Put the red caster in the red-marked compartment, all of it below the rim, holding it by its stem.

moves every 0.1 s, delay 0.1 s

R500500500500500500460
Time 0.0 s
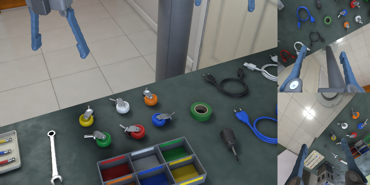C542 R450604404500600500596500472124e405553473 L559586430500600500404500528124e640539436

R504506498500497500460
R510515494500491500460
R524526486500480500500
R538533476500467500460
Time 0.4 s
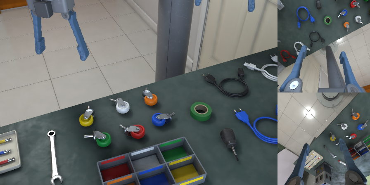C542 R452608402500600500598500480084e407556471 L559586430500600500404500528124e640539436

R551536469500456500460
R558536465500451500465
R559538464499449500500
R559539464499449500500
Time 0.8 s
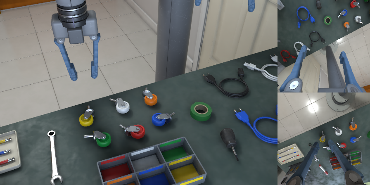C542 R467618393500600501597500524035e416563461 L559586430500600500404500528124e640539436

R554542468499453500500e555540471
R547544472499460500500
R534541480499471500500
R521535487498482500500
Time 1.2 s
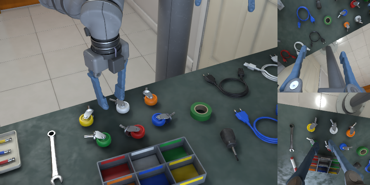C542 R484632383500600502573499569035e434575450 L559586430500600500404500528124e640539436

R510523494498491500500
hold
R500504499
hold
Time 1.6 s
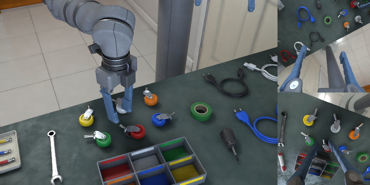C542 R488639381500600500564500577035e441581449 L559586430500600500404500528124e640539436

hold
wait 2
R500510500500500500486
R500520499500501500500
R500529499
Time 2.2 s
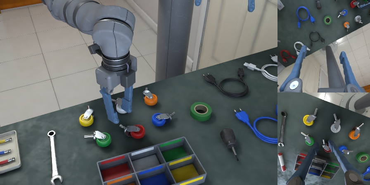C542 R488640381500600500564500577035e441582449 L559586430500600500404500528124e640539436

R500531499
R500527500
R500520500
R500511500
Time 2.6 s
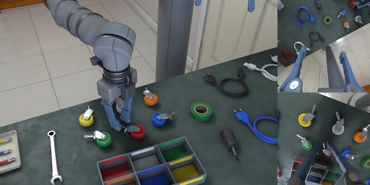C542 R488649380500600500565500576021e443586450 L559586430500600500404500528124e640539436

hold
R500502500
R500500500500500500478
hold
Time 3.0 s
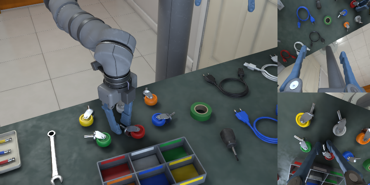C542 R488652380500600500565500576021e443588451 L559586430500600500404500528124e640539436

hold
hold
hold
hold
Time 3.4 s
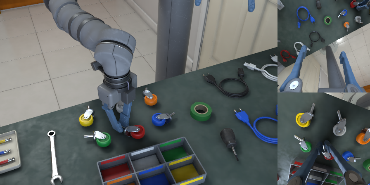C542 R488652380500600500565500576006e443588451 L559586430500600500404500528124e640539436

hold
hold
R500490500
R500479500
R500462499
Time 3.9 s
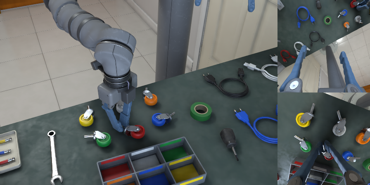C542 R488651380500600500565500576006e443588451 L559586430500600500404500528124e640539436

R499451498499498501500
R496449490495488504500
R491454480491476508500
R487466472488466513500
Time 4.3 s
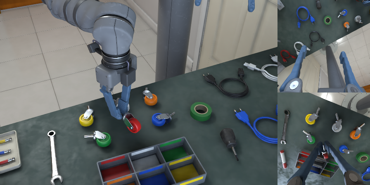C542 R487636379498600497560504580006e441581449 L559586430500600500404500528124e640539436

R486476466487462517500
R485486465487460520500
R485491464487460522500
R485496464489460524500
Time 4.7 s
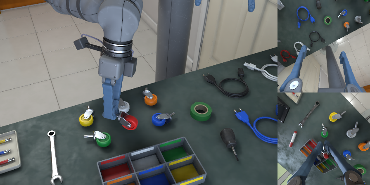C542 R483628368485597480519523595006e442578447 L559586430500600500404500528124e640539436

R485498464490462526500
R486501466492465526500
R487503469493469525500
R490506477495475520500
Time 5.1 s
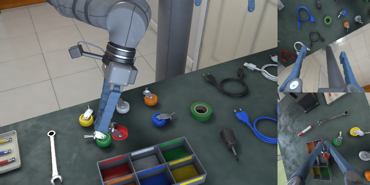C542 R477628356470586459466530589006e444579447 L559586430500600500404500528124e640539436

R493507484496483515500
R496506491498490508500
hold
hold
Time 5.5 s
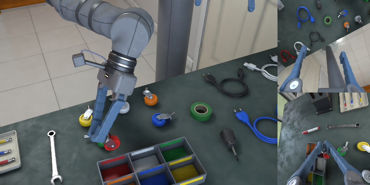C542 R475629351466580452449527582006e444580447 L559586430500600500404500528124e640539436

hold
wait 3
R500505499
R501510498
R502514496
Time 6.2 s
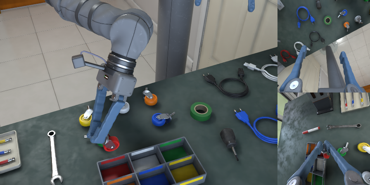C542 R475630351466580451449527581006e444580447 L559586430500600500404500528124e640539436

R503513494499500500500
R504509490
R505505487
R506503483
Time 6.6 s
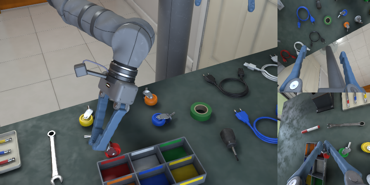C542 R476634349466580451449528581006e446582447 L559586430500600500404500528124e640539436

R507504482
R507507482
R507509484
R505512485
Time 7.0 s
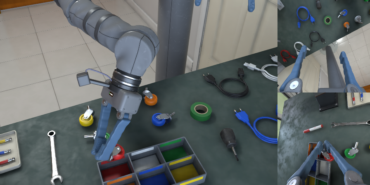C542 R478636343466580451449527581006e452581444 L559586430500600500404500528124e640539436

R505514487
R505515489
R505514492
R506512495
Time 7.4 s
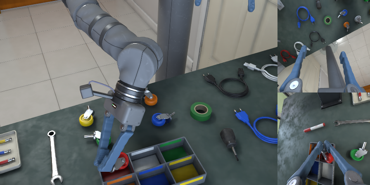C542 R480640339466580451449528581006e459581442 L559586430500600500404500528124e640539436

R506508496
R505505498
R504503499
hold
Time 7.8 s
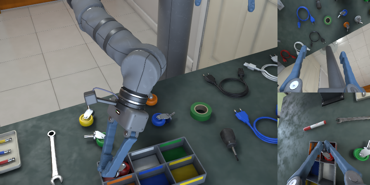C542 R482643338466580451449528581006e462582442 L559586430500600500404500528124e640539436

hold
hold
hold
R500500500500500500510
R500500500500500500508
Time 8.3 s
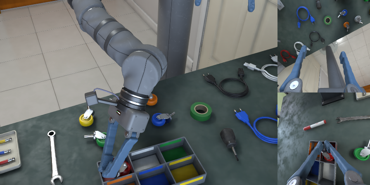C542 R482643338466580451449528581006e463582442 L559586430500600500404500528124e640539436

hold
hold
R500499500
R501496501
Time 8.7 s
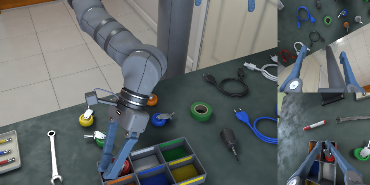C542 R482643338466580451449528581014e463582442 L559586430500600500404500528124e640539436

R501492502500500500526
R502486503
R501483503
R502484502
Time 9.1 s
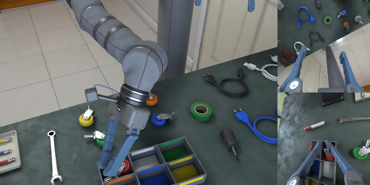C542 R482641338466580451449528581015e462581442 L559586430500600500404500528124e640539436

R501489501
R501494501
hold
hold
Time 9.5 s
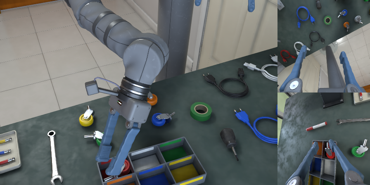C542 R483637339466580451449528581040e461580441 L559586430500600500404500528124e640539436

hold
R500495500
R501490501500500500530
R503479503
R504470505
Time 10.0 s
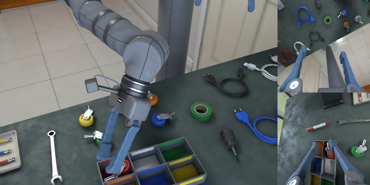C542 R483635339466580451449528581040e460580441 L559586430500600500404500528124e640539436

R505462507
R505461507
R504467506
R503475504
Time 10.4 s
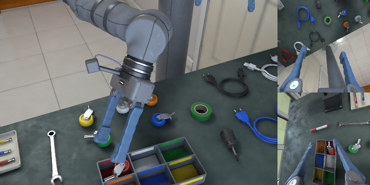C542 R485622341466580450448528581070e457576441 L559586430500600500404500528124e640539436

R501486503
hold
R500498500
hold
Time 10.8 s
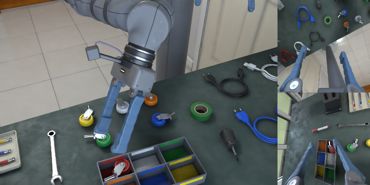C542 R485619342466580451449528581070e457574440 L559586430500600500404500528124e640539436

hold
hold
hold
hold
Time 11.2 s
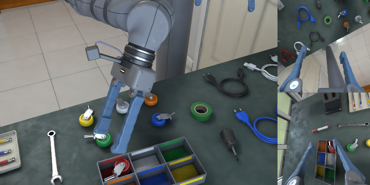C542 R485619342466580451449528581070e457574440 L559586430500600500404500528124e640539436

hold
hold
hold
hold
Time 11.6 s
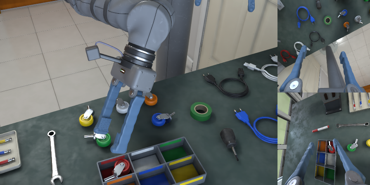C542 R485619342466580451449528581070e457574440 L559586430500600500404500528124e640539436

done
